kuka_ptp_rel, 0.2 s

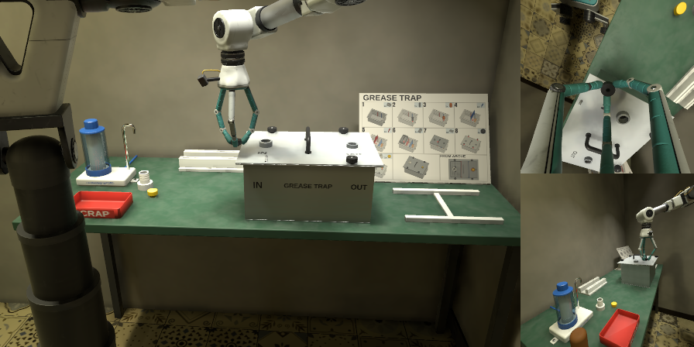R joints 79 99 -99 123 -100 73 -137, 282 -422 226, 0 0 -100, 95 -31 0, 22, tips 0 -16 198, 16 10 198, -16 9 199. Torso joints 482. Base. Camera -843 -244 610, 90 -19 -39, -22 -98 -1

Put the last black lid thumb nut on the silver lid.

PTP_REL {A1 2.66, A2 6.15, A3 -2.07, A4 -2.01, A5 1.33, A6 0.17, A7 -10.24}
GRIP(7.6)
SET_middle({middle_x 1.1, middle_y 1.1, middle_z 0.0})
SET_torso({t1 3.2})
